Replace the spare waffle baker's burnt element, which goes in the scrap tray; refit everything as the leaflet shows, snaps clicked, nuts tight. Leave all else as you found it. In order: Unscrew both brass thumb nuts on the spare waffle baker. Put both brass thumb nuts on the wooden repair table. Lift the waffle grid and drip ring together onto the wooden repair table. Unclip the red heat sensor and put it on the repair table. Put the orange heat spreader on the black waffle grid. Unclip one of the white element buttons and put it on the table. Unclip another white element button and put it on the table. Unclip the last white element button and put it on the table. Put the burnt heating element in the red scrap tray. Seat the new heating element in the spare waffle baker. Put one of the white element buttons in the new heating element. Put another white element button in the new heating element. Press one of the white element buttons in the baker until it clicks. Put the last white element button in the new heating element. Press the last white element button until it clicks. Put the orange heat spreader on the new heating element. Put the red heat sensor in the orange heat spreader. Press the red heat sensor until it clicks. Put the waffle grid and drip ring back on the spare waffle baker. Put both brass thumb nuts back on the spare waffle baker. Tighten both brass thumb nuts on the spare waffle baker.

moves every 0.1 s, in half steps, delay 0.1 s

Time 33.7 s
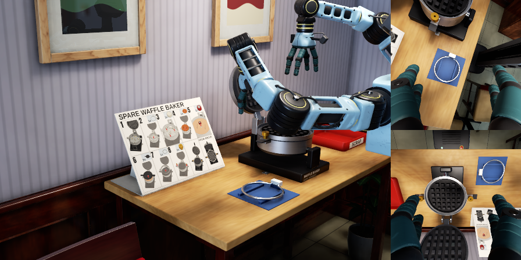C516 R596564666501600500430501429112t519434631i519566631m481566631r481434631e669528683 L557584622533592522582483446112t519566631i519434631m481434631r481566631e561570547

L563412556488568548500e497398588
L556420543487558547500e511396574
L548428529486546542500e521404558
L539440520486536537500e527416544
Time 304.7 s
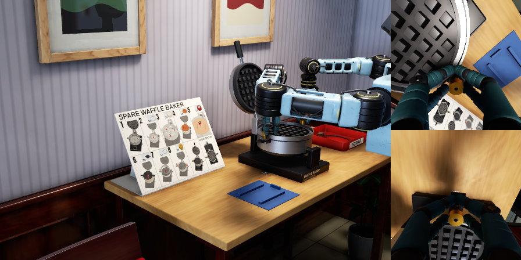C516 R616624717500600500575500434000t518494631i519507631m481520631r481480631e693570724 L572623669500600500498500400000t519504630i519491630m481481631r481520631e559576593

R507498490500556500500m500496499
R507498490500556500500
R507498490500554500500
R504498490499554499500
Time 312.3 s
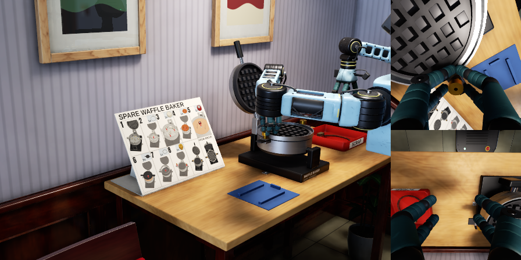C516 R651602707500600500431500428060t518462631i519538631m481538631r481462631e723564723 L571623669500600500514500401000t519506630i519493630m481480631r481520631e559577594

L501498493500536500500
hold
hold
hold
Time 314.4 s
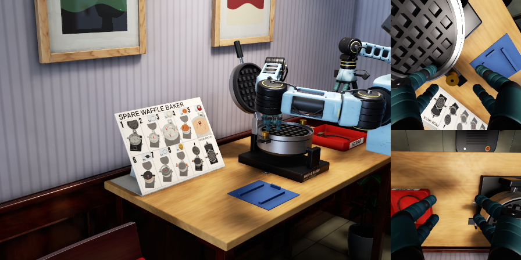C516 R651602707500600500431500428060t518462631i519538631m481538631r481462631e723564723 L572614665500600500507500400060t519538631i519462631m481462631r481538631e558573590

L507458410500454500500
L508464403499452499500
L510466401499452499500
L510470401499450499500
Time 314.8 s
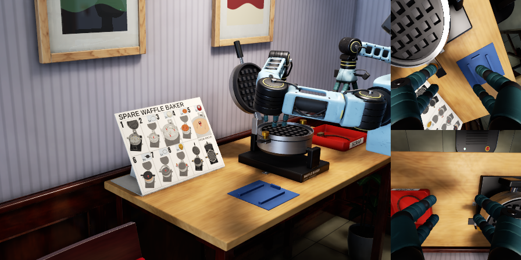C516 R651602707500600500431500428060t518462631i519538631m481538631r481462631e723564723 L573608651500600501531501405060t519538631i519462631m481462631r481538631e556571578

L510470401497450500500
L510472401497452500500
L509474410499456499500
L508478422499464499500
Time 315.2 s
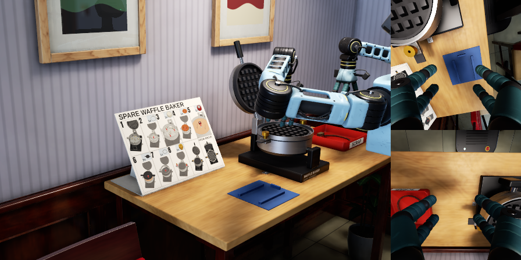C516 R651602707500600500431500428060t518462631i519538631m481538631r481462631e723564723 L574604637499600501554501416060t519538631i519462631m481462631r481538631e557570565

L505486448499474499500
L503492472
hold
hold
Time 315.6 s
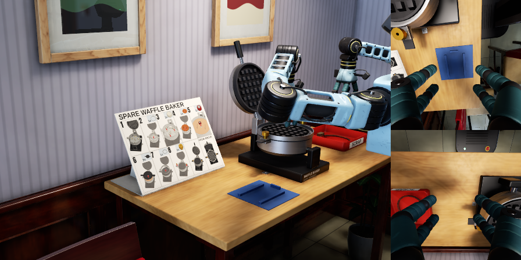C516 R650602706500600500431500428060t518462631i519538631m481538631r481462631e723564723 L575602630500600501563501422060t519538631i519462631m481462631r481538631e558570559

hold
L503498497
hold
hold
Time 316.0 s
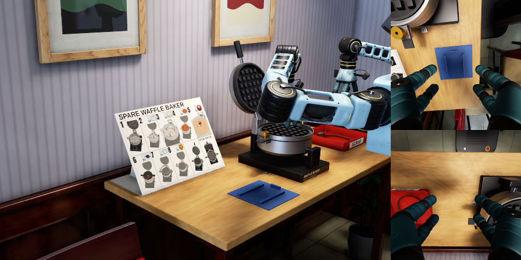C516 R650602707500600500431500428060t518462631i519538631m481538631r481462631e723564723 L575602630500600500563500422060t519538631i519462631m481462631r481538631e558570559

hold
hold
hold
hold
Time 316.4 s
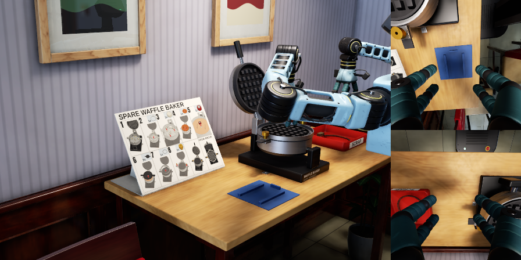C516 R650602707500600500431500428060t518462631i519538631m481538631r481462631e723564723 L575602630500600500563500422060t519538631i519462631m481462631r481538631e558570559

done
